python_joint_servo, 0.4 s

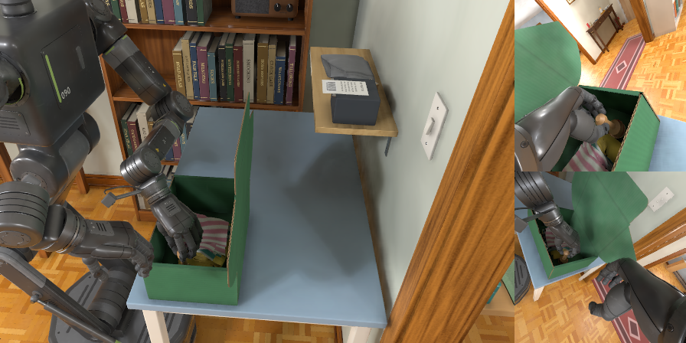R joints 43 106 -58 124 109 -38 -29, 315 -380 1035, 0 0 -100, 77 64 0, 44, tips 15 17 124, 21 76 125, 4 76 125, -13 77 121, -28 79 110. L joints 39 0 -82 95 1 -70 56, 349 -193 865, 14 -10 -98, -80 57 -18, 17, tips 16 -31 124, 21 -62 125, 4 -65 125, -12 -59 122, -27 -61 109. Torso joints 380. Base. Camera 616 -801 1623, -11 78 -62, 99 15 1
right.servo_j([0.756, 1.844, -1.009, 2.168, 1.910, -0.669, -0.498])
right.gripper.move(0.044)
right.move_thumb(0.015, 0.017, 0.124)
right.move_index(0.021, 0.076, 0.125)
right.move_middle(0.004, 0.076, 0.125)
right.move_ring(-0.013, 0.077, 0.121)
right.move_little(-0.028, 0.079, 0.110)
left.servo_j([0.686, -0.008, -1.440, 1.652, 0.022, -1.222, 0.981])
left.gripper.move(0.017)
left.move_thumb(0.016, -0.031, 0.124)
left.move_index(0.021, -0.062, 0.125)
left.move_middle(0.004, -0.065, 0.125)
left.move_ring(-0.012, -0.059, 0.122)
left.move_little(-0.027, -0.061, 0.109)
torso.move(0.380)
base.move(0.000, 0.000, 0.000)

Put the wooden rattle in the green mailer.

right.servo_j([0.755, 1.843, -1.010, 2.168, 1.909, -0.667, -0.499])
left.servo_j([0.671, -0.007, -1.449, 1.620, 0.002, -1.186, 0.989])
left.gripper.move(0.002)
left.move_thumb(0.015, -0.040, 0.121)
left.move_index(0.021, -0.058, 0.124)
left.move_middle(0.004, -0.060, 0.123)
left.move_ring(-0.012, -0.058, 0.122)
